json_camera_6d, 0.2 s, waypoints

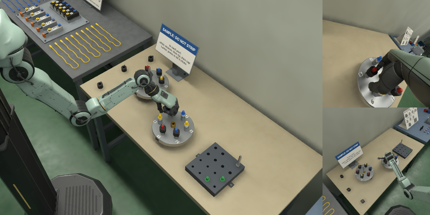R 33 21 1770, 0 66 75, 97 19 -16, 30, tips 20 24 149, 19 93 150, 8 52 89, -13 48 79. Base. Camera 2328, 0 -66 -75
{"arm": {"position": [0.033, 0.021, 1.770], "rotation": [0.250, -0.730, 0.636, 0.968, 0.188, -0.165], "gripper": 0.030, "thumb": [0.020, 0.024, 0.149], "index": [0.019, 0.093, 0.150], "middle": [0.008, 0.052, 0.089], "ring": [-0.013, 0.048, 0.079]}, "base": [0.000, 0.000, 0.000]}

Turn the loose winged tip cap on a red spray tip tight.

{"arm": {"position": [-0.004, 0.021, 1.771], "rotation": [0.235, -0.732, 0.640, 0.972, 0.174, -0.158], "gripper": 0.029, "thumb": [0.020, 0.023, 0.149], "index": [0.019, 0.088, 0.150], "middle": [0.008, 0.052, 0.090], "ring": [-0.013, 0.048, 0.079]}, "base": [0.000, 0.000, 0.000]}
